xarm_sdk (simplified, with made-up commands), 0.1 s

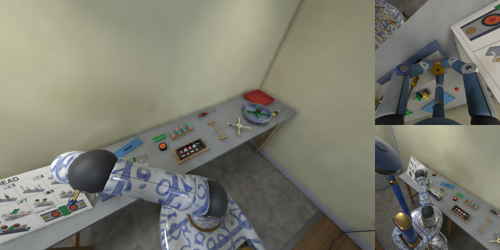R 411 430 88, 0 0 -100, 90 44 0, 21, tips 0 -18 145, 19 5 145, -12 13 145. Base. Camera 10 113 803, 59 -32 -74, -48 -88 0
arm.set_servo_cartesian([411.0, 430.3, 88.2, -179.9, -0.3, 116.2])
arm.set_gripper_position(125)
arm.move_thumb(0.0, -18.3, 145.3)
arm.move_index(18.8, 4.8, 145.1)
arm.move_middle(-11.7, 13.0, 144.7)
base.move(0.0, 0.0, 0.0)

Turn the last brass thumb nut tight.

arm.set_servo_cartesian([410.7, 431.9, 88.9, -179.9, -0.3, 106.7])
arm.set_gripper_position(37)
arm.move_thumb(0.0, 4.9, 131.8)
arm.move_index(-13.2, -3.2, 126.1)
arm.move_middle(7.3, -12.0, 126.7)
